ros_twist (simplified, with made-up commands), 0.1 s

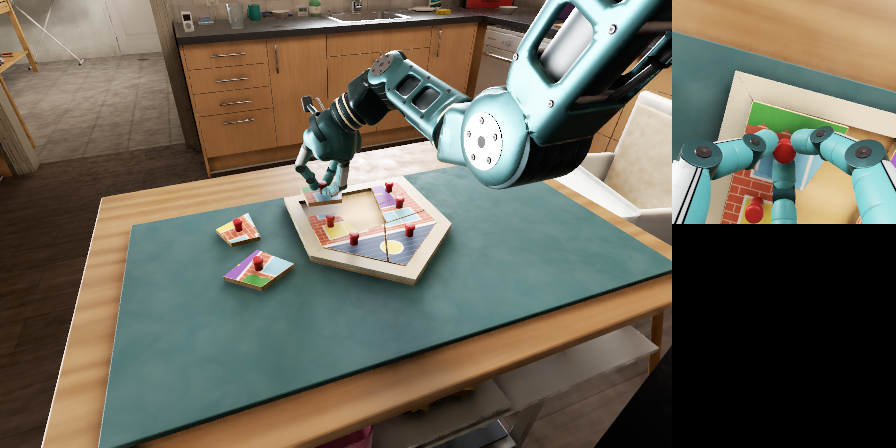R 586 29 72, 33 5 -94, -34 -92 -17, 12, tips 0 -14 152, 13 8 152, -12 7 152. Base. Camera -10 289 436, 74 -35 -58, -44 -90 -1

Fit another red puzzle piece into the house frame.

twist: {linear: {x: -0.009, y: -0.007, z: -0.048}, angular: {x: 0.00, y: 0.00, z: 0.00}}
gripper: {position: 0.000}
thumb: {thumb_x: 0.000, thumb_y: 0.000, thumb_z: 0.000}
index: {index_x: 0.000, index_y: 0.000, index_z: 0.000}
middle: {middle_x: 0.000, middle_y: 0.000, middle_z: 0.000}
cmd_vel: {linear: {x: 0.000, y: 0.000}, angular: {z: 0.00}}
